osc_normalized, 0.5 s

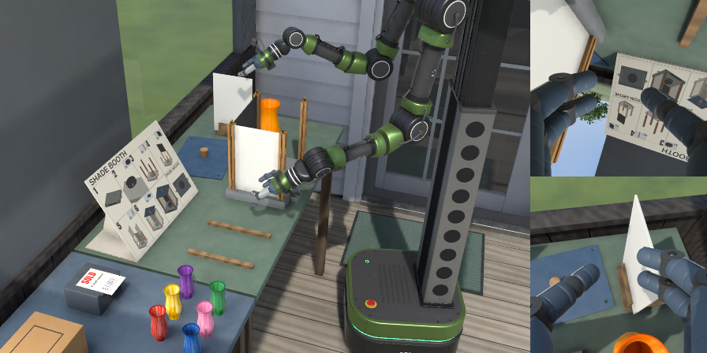R 703 -162 1142, 71 -35 -61, -37 -92 11, 32, tips 0 -25 145, 12 24 146, -12 24 147. L 599 372 969, 66 -51 -56, 48 85 -21, 38, tips 0 28 145, 12 -27 146, -12 -27 147. Base. Camera 470 2083 2123, 5 -84 -54, -100 -7 1

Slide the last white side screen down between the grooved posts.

[0.011, -0.192, -0.129, -0.008, -0.059, -0.007, 0.50, 0.000, 0.000, 0.000, 0.000, 0.000, 0.000, 0.000, 0.000, 0.000, -0.001, -0.003, 0.002, 0.000, 0.000, 0.000, 0.40, 0.000, 0.000, 0.000, 0.000, 0.000, 0.000, 0.000, 0.000, 0.000, 0.000, 0.000, 0.000]
